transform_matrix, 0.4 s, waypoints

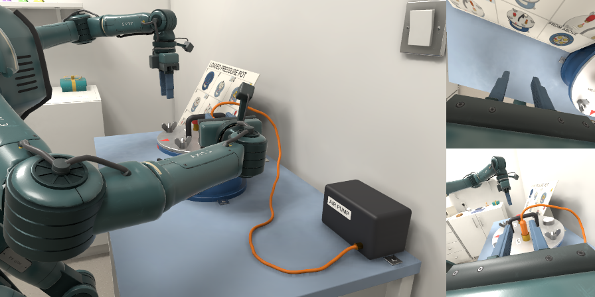R 486 -136 211, 14 99 2, 99 -14 1, 32. L 466 271 197, 1 1 -100, 11 -99 -1, 42. Base. Camera 231 -846 402, 33 89 -32, 94 -35 0
right matrix: -0.016 0.990 0.138 0.486 -0.018 -0.138 0.990 -0.136 1.000 0.014 0.020 0.211; gripper: 0.032
left matrix: 0.994 0.109 0.009 0.466 0.108 -0.994 0.009 0.271 0.010 -0.008 -1.000 0.197; gripper: 0.042
base: 0.000 0.000 0.000

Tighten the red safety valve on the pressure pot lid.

done
